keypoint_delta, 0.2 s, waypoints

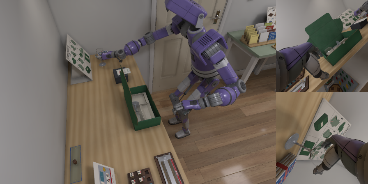R -368 899 1393, -65 14 75, -76 0 -65, 84, tips 16 -3 124, 24 96 125, 6 96 125, -10 41 66. L 245 876 683, -42 91 2, 91 42 -3, 65, tips 15 -7 124, 21 -87 125, 4 -87 126, -13 -88 122. Base. Camera 1820, -2 71 70, 100 2 0

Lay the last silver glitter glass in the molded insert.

R497500501489500492509500509t499509500i500492500m500492500r500500499 L500500500496498500504502500t500500500m500500500r500500500 B500500500
